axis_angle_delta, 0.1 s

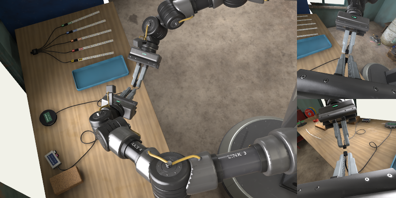R 639 193 88, -6 89 -44, 100 6 0, 9. L 636 240 103, 6 -87 -49, -100 -7 0, 9. Camera 281 689 1145, 24 -38 -89, -89 -45 -5

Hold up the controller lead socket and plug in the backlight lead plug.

right position: 0.0 0.0 0.1; rotation: -0.99 -0.14 0.00 2.0; gripper: 0.0
left position: 0.0 0.0 0.0; rotation: 0.34 0.00 0.94 0.1; gripper: 0.0
